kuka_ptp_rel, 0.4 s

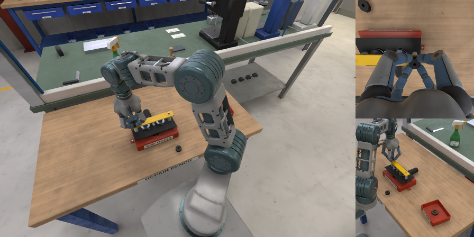R joints 54 -87 18 93 0 69 -7, 491 84 138, 0 0 -100, 77 64 0, 22, tips 0 -20 156, 20 0 157, 0 21 156, -21 0 157. Torso joints 560. Base. Camera 8 126 688, 56 -31 -76, -48 -88 0

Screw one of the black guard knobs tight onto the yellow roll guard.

PTP_REL {A1 -2.15, A2 1.77, A3 -1.35, A4 1.93, A5 1.04, A6 -0.61, A7 46.17}
GRIP(7.3)
